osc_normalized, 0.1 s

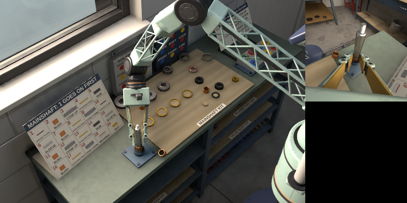R 623 457 82, -52 45 -72, 65 76 1, 29. Camera -238 1136 1531, 50 -45 -74, -68 -73 -2

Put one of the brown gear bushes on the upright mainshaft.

[0.000, 0.000, 0.000, 0.000, 0.000, 0.000, 0.52]
